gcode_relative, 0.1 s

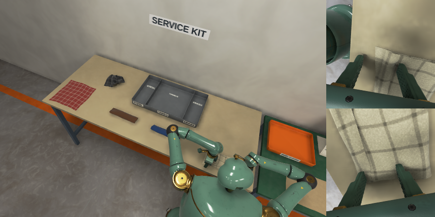R 414 -130 15, -2 0 -100, 100 -8 -2, 54. L 386 106 22, -4 0 -100, 100 -7 -4, 60. Base. Camera -253 277 1287, 59 18 -78, 37 -93 7

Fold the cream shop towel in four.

T1 G91 G1 X0.0 Y0.0 Z0.0 A0.0 B0.0 C0.0 S54.0
T2 G91 G1 X-0.3 Y-0.2 Z-2.5
